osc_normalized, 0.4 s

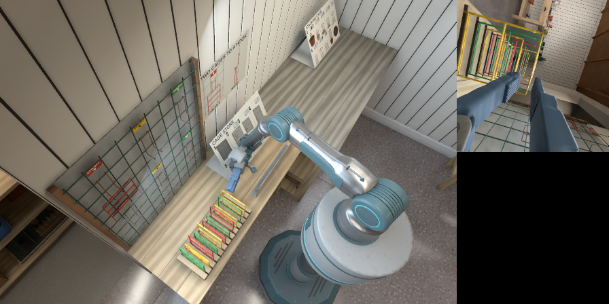R 526 79 216, -23 97 -10, 1 10 99, 24. Base. Camera 254 536 1467, 27 -42 -87, -82 -57 2

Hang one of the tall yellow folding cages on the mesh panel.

[-0.001, 0.157, -0.018, 0.000, 0.000, 0.000, 0.47, 0.000, 0.000, 0.000]
